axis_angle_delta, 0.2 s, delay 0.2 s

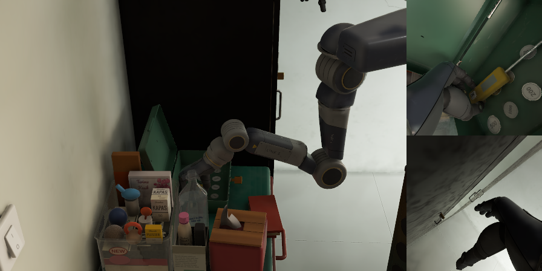R 459 77 428, 0 0 -100, 100 0 0, 96, tips 15 -12 123, 21 106 124, 4 106 125, -13 107 122, -28 104 102. L 165 601 21, -20 13 -97, -57 -82 0, 13, tips 15 -27 124, 16 -67 125, 6 -44 70, -10 -41 62, -21 -39 56. Camera -1004 970 984, 81 -28 -52, -35 -94 -4

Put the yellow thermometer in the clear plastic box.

right rotation: 0.71 -0.70 0.01 0.1
left position: 0.0 -0.1 0.4; gripper: 0.0; thumb: 0.0 -0.8 -0.1; index: 0.0 0.7 -0.1; middle: 0.0 0.0 -0.4; ring: 0.0 0.0 -0.4; little: 0.0 -0.1 -0.3
